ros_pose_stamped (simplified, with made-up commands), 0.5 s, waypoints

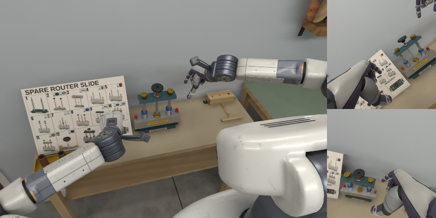R 650 -104 296, 11 38 -92, 98 -19 4, 51, tips 15 2 124, 15 92 125, 7 43 74, -10 41 65, -21 39 59. L 563 193 227, 43 -5 -90, -90 9 -43, 46, tips 15 -5 125, 15 -88 125, 6 -43 74, -10 -40 66, -21 -39 59. Base. Camera -32 203 890, 69 -21 -70, -26 -97 4
right_pose: {position: {x: 0.6501, y: -0.1037, z: 0.2963}, orientation: {x: -0.754, y: -0.624, z: -0.169, w: 0.116}}
right_gripper: {position: 0.0508}
right_thumb: {thumb_x: 0.0146, thumb_y: 0.0018, thumb_z: 0.1244}
right_index: {index_x: 0.0152, index_y: 0.0919, index_z: 0.1254}
right_middle: {middle_x: 0.0066, middle_y: 0.0433, middle_z: 0.0740}
right_ring: {ring_x: -0.0103, ring_y: 0.0408, ring_z: 0.0652}
right_little: {little_x: -0.0213, little_y: 0.0394, little_z: 0.0589}
left_pose: {position: {x: 0.5628, y: 0.1928, z: 0.2270}, orientation: {x: -0.652, y: 0.724, z: -0.167, w: 0.148}}
left_gripper: {position: 0.0461}
left_thumb: {thumb_x: 0.0153, thumb_y: -0.0048, thumb_z: 0.1245}
left_index: {index_x: 0.0150, index_y: -0.0884, index_z: 0.1254}
left_middle: {middle_x: 0.0060, middle_y: -0.0433, middle_z: 0.0739}
left_ring: {ring_x: -0.0100, ring_y: -0.0399, ring_z: 0.0655}
left_little: {little_x: -0.0211, little_y: -0.0388, little_z: 0.0594}
base: {forward: 0.0000, left: 0.0000, turn_left: 0.000}

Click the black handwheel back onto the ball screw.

right_pose: {position: {x: 0.5836, y: -0.1850, z: 0.2959}, orientation: {x: -0.684, y: -0.721, z: -0.078, w: 0.079}}
right_gripper: {position: 0.0511}
right_middle: {middle_x: 0.0066, middle_y: 0.0436, middle_z: 0.0734}
right_ring: {ring_x: -0.0103, ring_y: 0.0398, ring_z: 0.0661}
right_little: {little_x: -0.0209, little_y: 0.0395, little_z: 0.0590}
left_pose: {position: {x: 0.5630, y: 0.1929, z: 0.2268}, orientation: {x: -0.653, y: 0.724, z: -0.165, w: 0.148}}
left_gripper: {position: 0.0459}
left_thumb: {thumb_x: 0.0153, thumb_y: -0.0052, thumb_z: 0.1241}
left_index: {index_x: 0.0151, index_y: -0.0885, index_z: 0.1253}
left_middle: {middle_x: 0.0060, middle_y: -0.0435, middle_z: 0.0738}
left_ring: {ring_x: -0.0100, ring_y: -0.0399, ring_z: 0.0657}
left_little: {little_x: -0.0209, little_y: -0.0389, little_z: 0.0590}
base: {forward: 0.0000, left: -0.0001, turn_left: 0.000}
